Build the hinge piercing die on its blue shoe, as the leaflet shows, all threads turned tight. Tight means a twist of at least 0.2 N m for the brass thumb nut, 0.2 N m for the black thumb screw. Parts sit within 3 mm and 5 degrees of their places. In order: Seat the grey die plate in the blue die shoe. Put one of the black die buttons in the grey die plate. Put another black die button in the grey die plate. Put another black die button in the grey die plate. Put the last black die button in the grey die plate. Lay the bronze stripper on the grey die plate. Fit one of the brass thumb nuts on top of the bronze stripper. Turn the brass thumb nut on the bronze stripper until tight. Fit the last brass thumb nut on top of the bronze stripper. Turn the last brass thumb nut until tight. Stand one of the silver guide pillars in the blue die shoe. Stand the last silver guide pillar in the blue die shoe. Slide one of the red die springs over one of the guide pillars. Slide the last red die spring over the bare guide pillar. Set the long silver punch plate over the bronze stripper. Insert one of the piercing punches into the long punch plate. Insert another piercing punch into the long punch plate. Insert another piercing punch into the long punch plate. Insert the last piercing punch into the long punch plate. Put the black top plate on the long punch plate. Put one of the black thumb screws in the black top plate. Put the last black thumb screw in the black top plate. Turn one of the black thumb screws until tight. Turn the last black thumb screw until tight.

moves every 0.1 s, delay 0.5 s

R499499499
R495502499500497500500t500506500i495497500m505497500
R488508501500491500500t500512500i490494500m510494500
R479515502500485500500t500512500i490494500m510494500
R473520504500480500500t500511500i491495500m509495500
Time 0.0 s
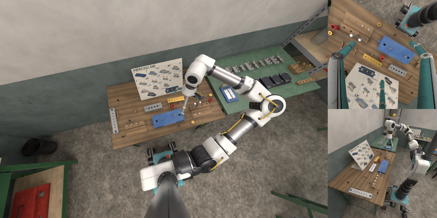C568 R531668334500600500403500475175t500404700i583548700m417548700e611610301

R470522504501478500500t500511500i490495500m510495500
R469523505501477500500t500511500i490495500m510495500
R469524505501476500500t500511500i491495500m509495500
R468524505500476500500t500511500i491494500m509494500
R468524504500476501500t500511500i491494500m509494500e478503519
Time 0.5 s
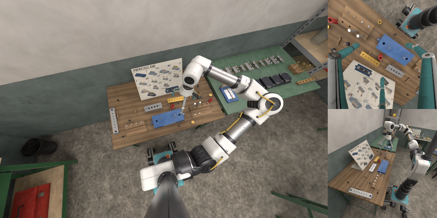C568 R525672335500600500408500462152t500418700i571541700m429541700e607610305

R468524505500476501500t500511500i490494500m510494500
R469524505501476501500t500511500i490495500m510494500
R469524505501476500500t500511500i490494500m510494500
R469524504501476500500t500504500i495497500m505497500
R469524504500477500500t500518498i478487497m522488497
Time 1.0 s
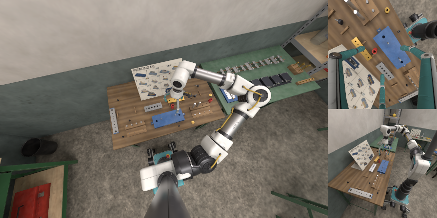C568 R513682338501600500426500433116t500437700i556532700m444532700e598610314

R469523504500477501500t500502500i497499500m503499500
R469524505500477501500t500512498i486492498m514492498
R468524505501476501500t500492501i509505501m491505501
R468524505501476500500e472511516
R468524505501476500500t500492501e471511515
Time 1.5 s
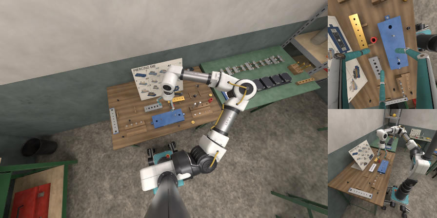C568 R499694341501600500456500410069t500458699i535520699m465520699e586612322

R469523505501476500500e472510513
R469524504500476501500
R469524505500476501500
R471522505500478500500
R473520504501480500500
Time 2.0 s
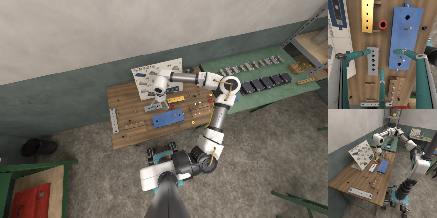C568 R487703344500600500486500401082t500452700i541524699m459524699e574617330

R480515502501485500500
hold
hold
hold
hold
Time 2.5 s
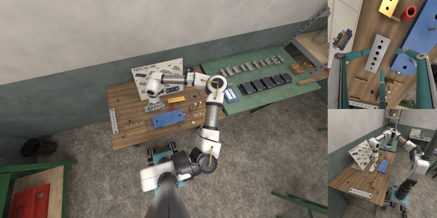C568 R475713345500600500522500402083t500451700i542524699m459524699e562621334

hold
hold
hold
R499498498
hold
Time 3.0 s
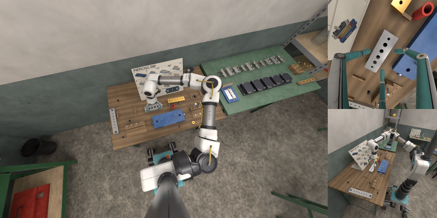C568 R473715346500600501526501404083t500451700i542524699m459524699e559623335

hold
R499498498
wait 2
R499500499
R499505499
R499512500
R499516500
R499517499
R499516498
R499514498
R499509499
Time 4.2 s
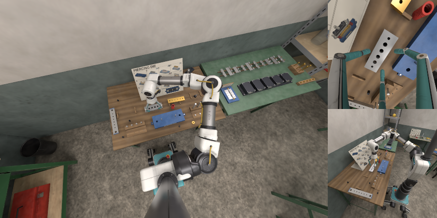C568 R473716346500600501526501404083t500451700i542524699m459524699e559623335

hold
hold
Rt500503500i498499500m502499500
Rt500505500i496498500m504497500
Rt500505500
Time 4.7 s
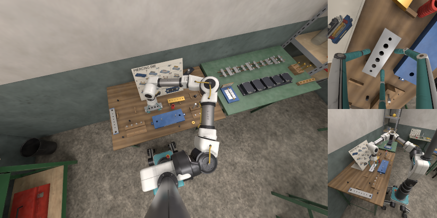C568 R473723346500600501526501404083t500451700i542524699m459524699e558627336

Rt500505500i496498500m504497500
Rt500505500i496497500m504498500
Rt500501500i496497500m504498500
Ri500499500m504497500
Ri501500500m504497500
Rm504497500
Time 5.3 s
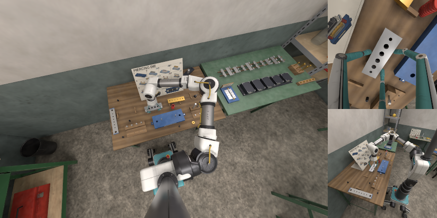C568 R473723346500600501526501404073t500457700i537522700m463522700e558627336

Rm504497500
Rm504496500
Rm504496500
Rm504496500
hold
Rm504495499
Rm504495499
Rm505495499
hold
Rt500505499i494496499m506494498
Rt500516497i482489496m517487495
Rt500525494i471483492m528480490
Rt500528494i474482493m528478490
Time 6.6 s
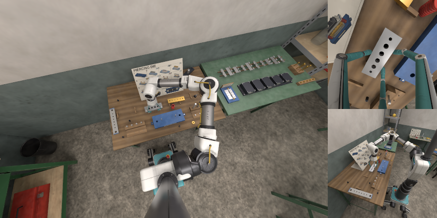C568 R473723346500600501527501404069t500456700i537522700m470520700e558627336

Rt500530493i478480492m525478490
Rt500529494i487480495m516477493
Ri489479495m511477494
Ri491479495m509476494
Ri491478495m508475494
Ri492477495m508474494
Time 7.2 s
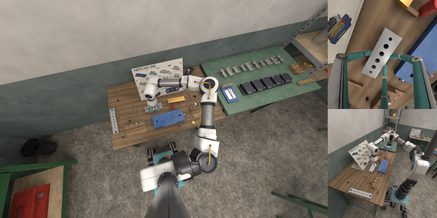C568 R473723346500600501526501404047t500459699i517519696m488519696e558627336

hold
R499494499i493477495m507474494
R499487499
R504474496i494477495m505474494
R511459489500500500500
R523455479t500533493i495479496m504475495e529476488
R536460468t500533493i484485493m517482492
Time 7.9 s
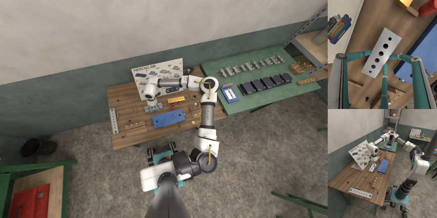C568 R473723345500600501526501404046t500457699i517517697m488517697e558627336

R546471461
R552479457
R553483457i490483495m513479492
R552484456i493483495m509478493
R546489460i495491497m508479493e548500476
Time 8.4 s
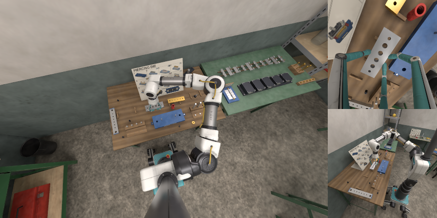C568 R479711341500600500526500404046t500455699i517516697m487516697e566621333

R534504470t500516497i485496496m516491495e537505483
R520510482t500487507i510510508m487510509
Rt500491507i507507507m491507508
Rt500494505i504505505m495505506
R500500498i498499502
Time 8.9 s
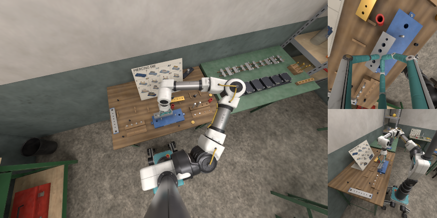C568 R500705324499600501526501404003t500487693i507500692m498498691e588619325

Rt500505500i496498500m504498500
R499499499t500502500i502501500m496502500
Rt500495500i508505500m489506500
Rt500489500i513507500m484509500
Rt500484500i515508500m484509500
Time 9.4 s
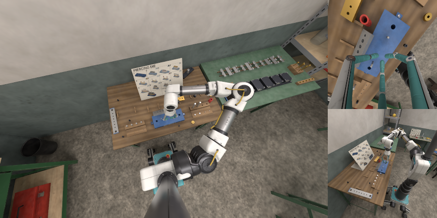C568 R505707320500600500526500404014t500482700i511507700m492505700e592619322

Rt500484500i515509500m484509500
Rt500483500i515509500m485509500
Rt500483500i515509500m484509500
Rt500488500i511507500
hold
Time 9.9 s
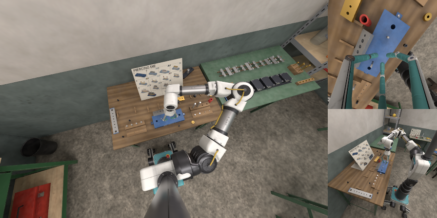C568 R505707320500600500526500404040t500473700i523513700m477513700e592620322

Rt500498500
Ri501500500m499501500
hold
hold
R499493502500499502500t500496500i504502500m496502500
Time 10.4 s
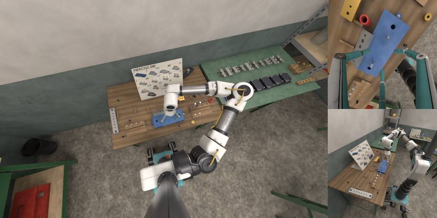C568 R505707320500600500526500404087t500450700i543525700m457525700e592620322

R498488508501498504500t500491500i508505500m492505500
R496488519501496509500t500490500i509505500m491505500
R494493530502494513500
R494498538502492517500
R493500542503492518500
R493500542503492519500
R493501540504492518500e525523485
R494506532503494514500
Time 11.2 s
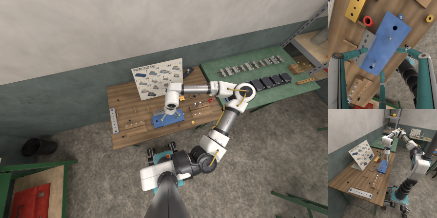C568 R504704325492600501530503405108t500440700i552530700m448530700e598622320

R496510521503496510500
R497509510
hold
R499501500
R499500499
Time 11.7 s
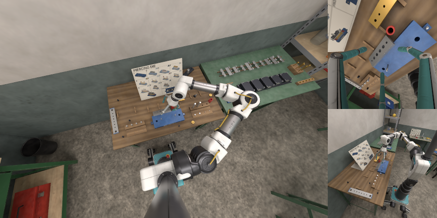C568 R499705342467594502539516409109t500439700i553530700m447530700e607632314

hold
hold
R499506498
R499514498
R499521498
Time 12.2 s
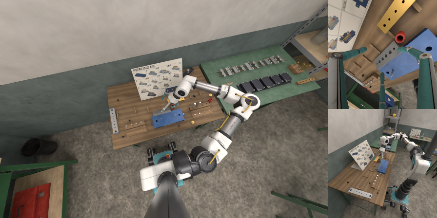C568 R498707345463593503539519410109t500439700i553530700m447530700e609635313

R499524499
R499522499
R498518498
R493511497
R488505495
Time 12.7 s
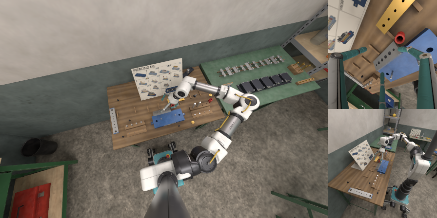C568 R498712345463593503539519410109t500439700i553530700m447530700e609636314

R483500494
R480498494
R479499493
R478499493i490499501e487495510
R478499492i487499501
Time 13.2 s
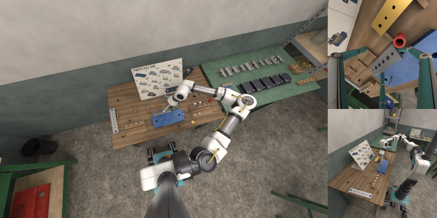C568 R497718345463593503539519410110t500439700i555531700m447530700e607638315

R477498492i484499501
R478499491i484499501
R480498492t500502500i491502501m502499500
R485495493t500508500i492502502m507496500
R492491495t500511500i491503503m510494500
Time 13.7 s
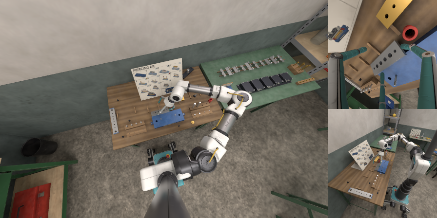C568 R489718343463593503540519410115t500439700i562531699m447530700e600636320

R496484497t500501500i483499504m503498500
R498476497t500506499i469491504m511494499
R498472498t500516498i455481503m522487497
R497473498t500525496i446474500m531482494
R496480498t500517497i450475500m521488495
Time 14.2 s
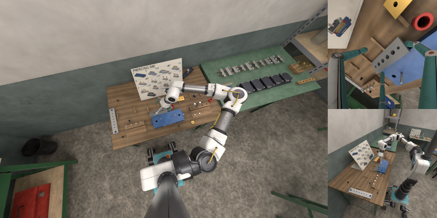C568 R483717341464593504540519410116t500447700i578536697m453527700e595634323

Rt500490502i498500500m484509503
R500496499t500482503i515509501m474515505
hold
Ri506504500
hold
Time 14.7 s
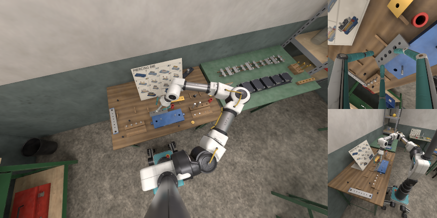C568 R484708341463593503539519410039t500470696i526514698m484509694e597632322

R499499499501496499500
R499499500502490498500
R498500500503483497500e494501504
R498500501503479496500
R498501500503477496500
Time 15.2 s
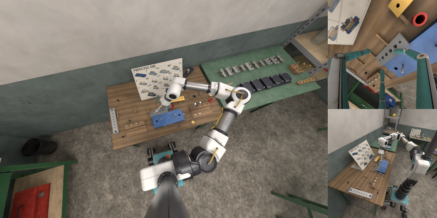C568 R484708341463593503539519410084t500452699i542525700m458524699e598632322

R498500501503476497500
R498501500503476497500
R497500501503476497500
R497500500503476497500e490500506
R497500501503475498500
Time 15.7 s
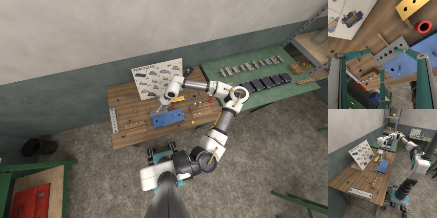C568 R484708341467594498562520424084t500452699i542525700m458524699e595632324

R498501500503475498500
R498501501502475499500
R498501501502476499500
R498500501501476499500
R498500500501476499500
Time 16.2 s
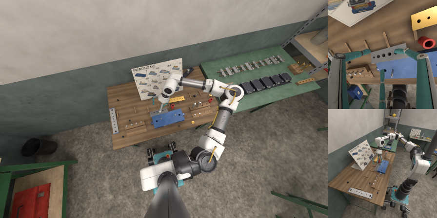C568 R483709342473596491585520451084t500452699i542525700m458524699e590633327

R497500500501476499500
R497501501500476500500
R498500501500476501500
R498501500500475501500e490505505
R498501500500475501500
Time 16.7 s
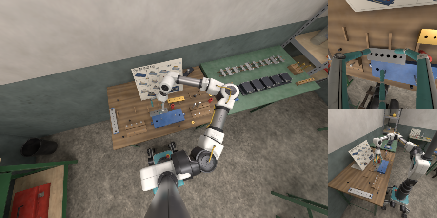C568 R483710342478596484596519481084t500452699i542525700m458524699e585634330

R497501500500476501500
R497501501499476501500
R498500501498476502500
R498500500498476502500
R498501500498476503500
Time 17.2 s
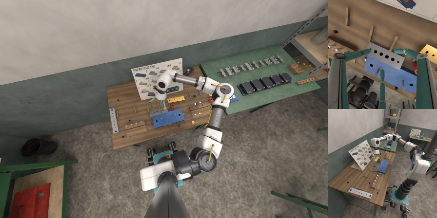C568 R483710342485596477596520519084t500452699i542525700m458524699e580636332

R498501500498476503500e489505504
R498501500497476503500
R498501500497476503500
R498501500497476504500
R498501500497476504500
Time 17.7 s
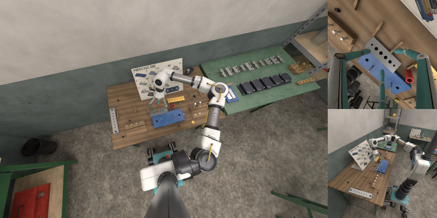C568 R483711342490595471585523547084t500452699i542525700m458524699e574639335

R498501501496476504500
R498501500496477504500
R497501500495477505500
R498501500495477506500
R498501500495477506500e486505503
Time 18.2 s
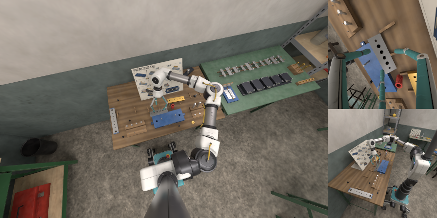C568 R483712342497593464559530575084t500452699i542525700m458524699e569641337

R498501500495477506500
R498501500495477506500
R498501500494477506500
R498501501494477506500
R498501500494477506500
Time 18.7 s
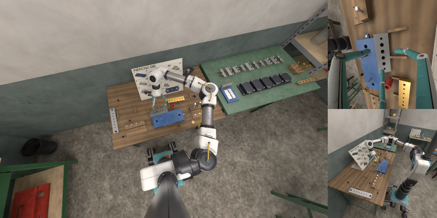C568 R483712343503591458532539586084t500452699i542525700m458524699e563644338

R498503500494479507500
R498504500494480506500
R498510501495485505500
R497517501497491503500
R498519500
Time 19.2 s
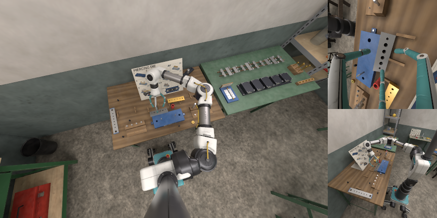C568 R483713343510587452495549587085t500452699i542525700m458524699e557647339

R499513500
hold
hold
hold
R500503497500500500500
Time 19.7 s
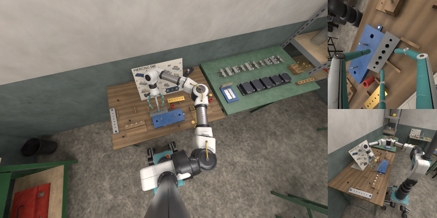C568 R483719343514585449478553582084t500452699i542525700m458524699e552651340

R501506495
R502509493
R502510492
R502510492
R501509492
R500506494
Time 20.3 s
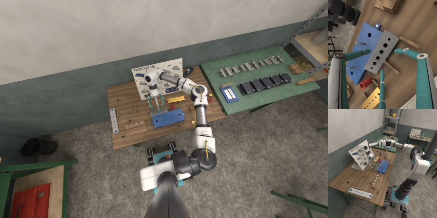C568 R483721343514585449478553582084t500452699i542525700m458524699e553652340

R500503496
hold
Rt500503500i498499500m503499500
Rt500505500i495498500m505498500
hold
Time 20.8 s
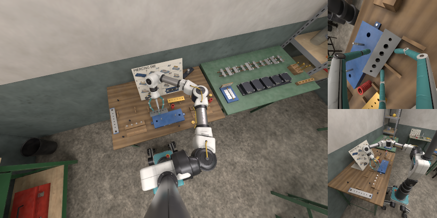C568 R483725341513585449478552582084t500452699i542524699m458524699e554654340

Rt500505500i499501500
Rt500505500m505499500
Rt500505500
Rt500499501m505498501
Rt500499500
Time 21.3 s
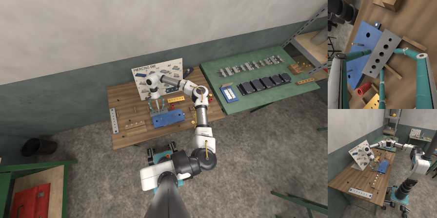C568 R483725341513585450478552582078t500456699i540522699m459522699e555655340

hold
hold
Rm505498500
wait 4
Rt500505499i493497500m507497499
Rt500515498i480490498m520490497
Rt500525495i469483494m531483493
Rt500527494i472482493m528481493
Rt500534492i480479493m519478493
Rt500531493i491478495m516476493
Ri493476496m515474494
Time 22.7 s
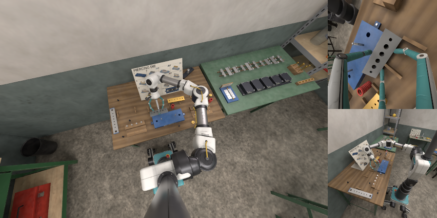C568 R483725341513585450478552582070t500459699i536522699m465522699e554655340

Ri494476496m514474494
Ri495476496m513474494
Ri495475496m511473494
R499496498i496475496m510473494
R499489497i498475496
R501478496m509472494e502488501
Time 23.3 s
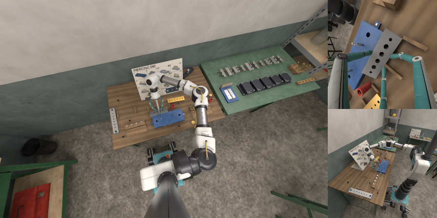C568 R484725340514585449478553582054t500459699i521520697m476520698e554655339

R504465494i499474496m508472494
R509459492504500501500
R514460489510500503500
R519467484515500505500
R523473480519499506500
R527479477520499506500
R528481476520500506500
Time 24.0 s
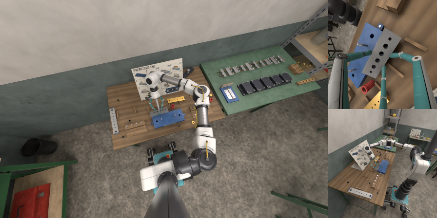C568 R485717339513586450478551583055t500459699i523519698m477520698e557650339

R529482475520500506500e551482479
R529483475520500506500e548483477
R525488478518500505500e540488479
R518496483513500503500m505473495e531495484
R511502490507500502500e517501490
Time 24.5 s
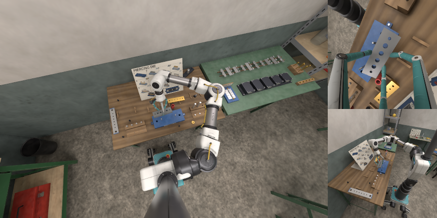C568 R494709333507597475474526593055t500458699i524518698m477519698e577641334

R504502495503500500500e511501495
R501499497
hold
hold
hold
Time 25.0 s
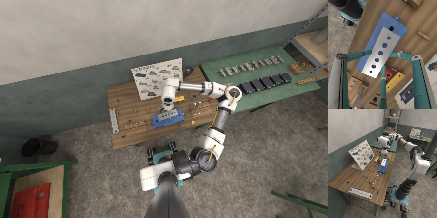C568 R503707327500600500473500596054t500457699i524516698m478518698e591636327

R501497499499502501500
R502499498499504501500
R502500498499504501500
R501500498
R499499499
R499499499
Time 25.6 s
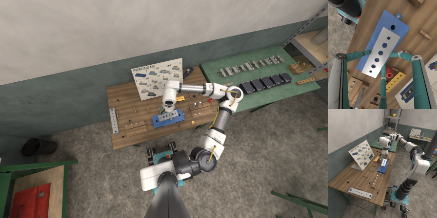C568 R504707327500600500474500596054t500456699i524516698m478518698e592636326

R499499499
R499500498
R499500498
R499500498
hold
